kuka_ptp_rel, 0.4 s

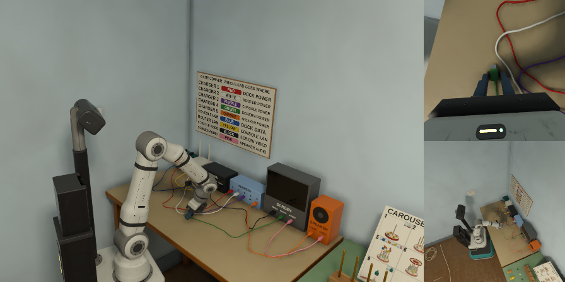R joints -9 10 127 29 57 -133, 389 140 15, -23 37 -90, 84 54 1, 28. Torso joints 282. Base. Camera -265 -1194 970, 46 81 -36, 87 -49 3

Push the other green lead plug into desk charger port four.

PTP_REL {A1 -0.09, A2 0.11, A3 0.11, A4 0.03, A5 -0.16, A6 0.02}
GRIP(8.3)
